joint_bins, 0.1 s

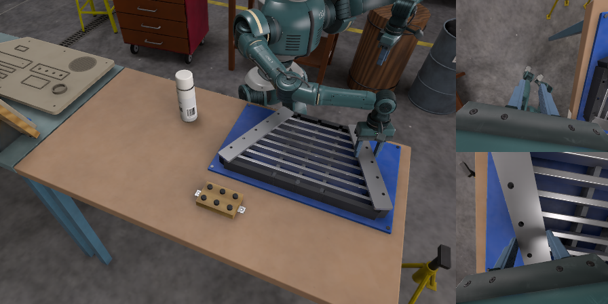R joints 83 6 -77 53 -111 93 74, 610 -57 87, 13 -7 -99, -49 -87 0, 57. L joints 123 65 -101 129 112 -96 86, 325 246 209, 0 0 -100, 38 -92 -1, 28. Torso joints 467. Base. Camera 1034 -827 936, -58 30 -75, 47 89 0

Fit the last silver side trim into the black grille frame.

127 128 128 128 128 127 128 108 128 128 128 128 128 128 128 65 128 128 128 128
